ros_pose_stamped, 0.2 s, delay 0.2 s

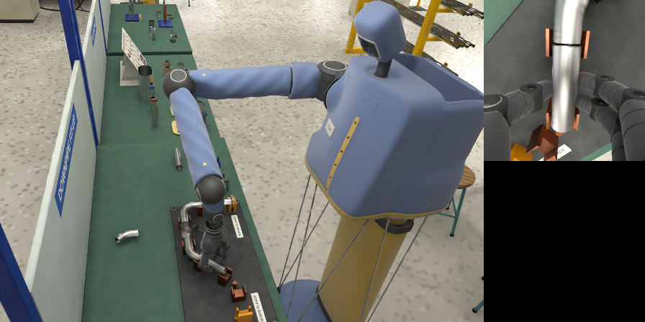R 588 67 74, -1 1 -100, -76 -65 0, 26, tips 0 -25 175, 15 23 178, -15 24 177. Base. Camera 838 942 1240, -28 -75 -60, -95 29 8
pose: {position: {x: 0.5883, y: 0.0672, z: 0.0742}, orientation: {x: -0.909, y: 0.416, z: 0.006, w: 0.002}}
gripper: {position: 0.0257}
thumb: {thumb_x: 0.0000, thumb_y: -0.0246, thumb_z: 0.1755}
index: {index_x: 0.0152, index_y: 0.0235, index_z: 0.1776}
middle: {middle_x: -0.0152, middle_y: 0.0238, middle_z: 0.1774}
base: {forward: 0.0000, left: 0.0000, turn_left: 0.000}

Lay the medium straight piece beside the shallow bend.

pose: {position: {x: 0.5887, y: 0.0662, z: 0.0647}, orientation: {x: -0.909, y: 0.416, z: 0.005, w: 0.004}}
gripper: {position: 0.0110}
thumb: {thumb_x: 0.0000, thumb_y: -0.0075, thumb_z: 0.1688}
index: {index_x: 0.0152, index_y: 0.0086, index_z: 0.1723}
middle: {middle_x: -0.0152, middle_y: 0.0099, middle_z: 0.1730}
